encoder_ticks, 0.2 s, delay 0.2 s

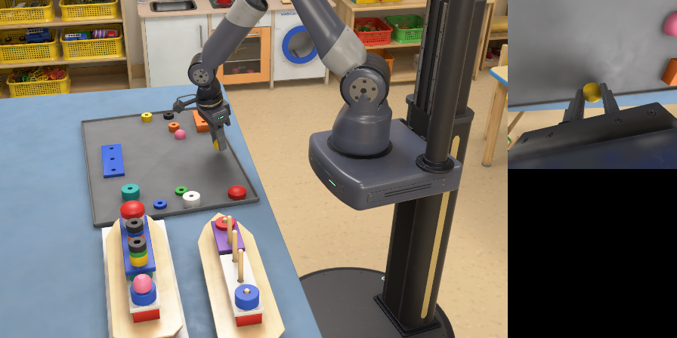R joints 33 44 100 -9 44 -33, 362 -228 45, -17 -3 -99, 13 -99 0, 31. Torso joints 517. Base. Camera 794 1232 865, -29 -81 -51, -94 34 0
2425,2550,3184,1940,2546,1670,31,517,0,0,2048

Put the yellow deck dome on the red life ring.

2259,2462,3219,1968,2605,1745,20,517,0,0,2048
